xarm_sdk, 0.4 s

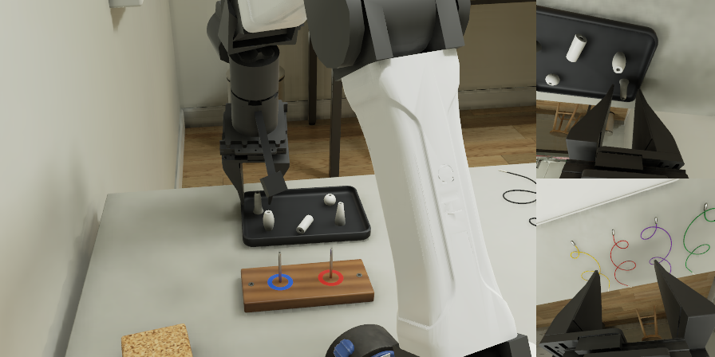R 398 -296 128, 7 0 -100, 5 100 1, 75. L 474 422 33, 29 1 -96, 6 100 3, 32. Camera -190 460 438, 87 -7 -50, -10 -99 -3
right.set_servo_cartesian([397.8, -295.6, 127.5, 179.7, 4.2, 176.8])
right.set_gripper_position(850)
left.set_servo_cartesian([474.0, 421.6, 32.5, 178.5, 16.9, 176.0])
left.set_gripper_position(358)

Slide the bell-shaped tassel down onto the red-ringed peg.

left.set_servo_cartesian([476.2, 419.8, 33.3, 178.4, 17.2, 175.7])
left.set_gripper_position(47)
